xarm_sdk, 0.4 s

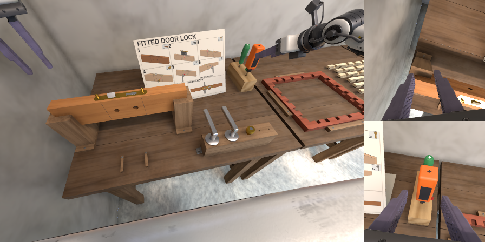R 658 -469 215, 76 4 -65, 5 -100 0, 66. L 570 337 298, 0 0 -100, 46 -89 0, 38. Base. Head -10 53. Camera 143 -13 519, 59 -10 -80, -17 -99 0
right.set_servo_cartesian([658.5, -469.0, 215.5, 179.8, -49.2, 3.3])
right.set_gripper_position(437)
left.set_servo_cartesian([570.4, 336.6, 298.1, 179.9, -0.1, 27.5])
left.set_gripper_position(255)
base.move(0.0, 0.0, 0.0)
head.move(-9.6, 53.1)

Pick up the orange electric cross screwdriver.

right.set_servo_cartesian([678.4, -471.8, 199.1, 180.8, -49.5, 1.6])
left.set_servo_cartesian([570.5, 336.6, 298.0, 179.9, 0.0, 27.5])
